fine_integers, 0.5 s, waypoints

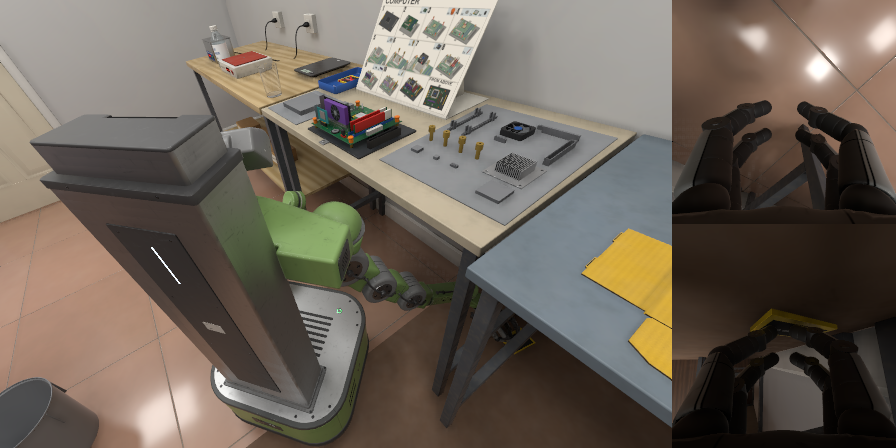R 311 -740 34, -24 -75 -61, 95 -31 0, 12, tips 18 -14 146, 18 14 146, -18 14 146, -18 -14 147. L 422 110 249, 0 0 -100, 0 100 0, 28, tips 18 22 146, 18 -22 147, -18 -23 147, -18 22 146. Base. Camera -385 -411 1193, 68 31 -66, 30 -95 -13
31113,-73954,3404,19708,14316,-9625,1208,1832,-1436,14633,1842,1372,14617,-1842,1413,14641,-1842,-1418,14676,42165,11032,24919,44,-31387,38,2788,1843,2200,14625,1842,-2188,14685,-1842,-2257,14663,-1842,2242,14647,0,0,0

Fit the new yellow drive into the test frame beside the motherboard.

31892,-72446,3204,19765,14366,-9555,1418,1853,-1435,14668,1842,1578,14747,-1842,1411,14631,-1842,-1446,14699,42185,11103,24906,43,-31383,49,2697,1843,2201,14623,1842,-2133,14679,-1842,-2268,14658,-1842,2155,14637,14,12,4
